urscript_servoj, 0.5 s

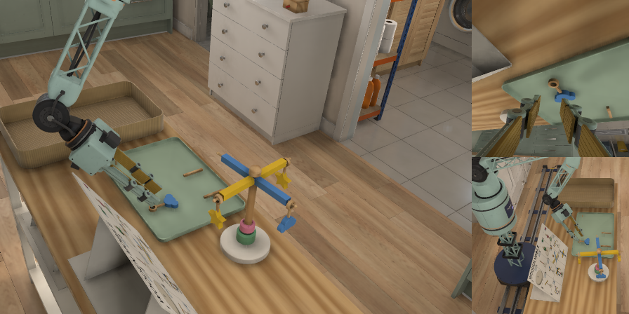R joints -3 72 140 27 -72 20, 649 -109 73, 58 -40 -71, 56 83 0, 42. Torso joints 350. Camera 195 -1041 946, 51 64 -58, 82 -57 9
servoj([-0.0595, 1.2572, 2.4401, 0.4687, -1.2599, 0.3424])
rq_move(194)
set_torso([0.350])

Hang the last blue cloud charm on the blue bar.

servoj([-0.0617, 1.3235, 2.3941, 0.4670, -1.2765, 0.3532])
